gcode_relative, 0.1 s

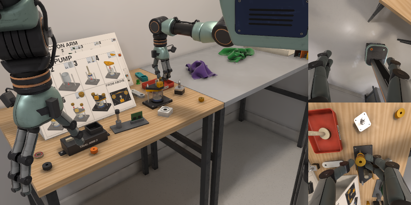R 537 -445 117, 0 0 -100, -89 45 0, 25, tips 0 -21 146, 12 21 147, -12 21 147. L 376 356 265, 0 0 -100, 0 -100 0, 126, tips 0 75 145, 12 -74 147, -12 -74 147. Base. Camera 4 639 586, 42 -79 -45, -89 -45 -5

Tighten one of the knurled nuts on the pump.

T1 G91 G1 X-0.5 Y-0.1 Z-0.5 A0.0 B0.0 C0.0 S24.7
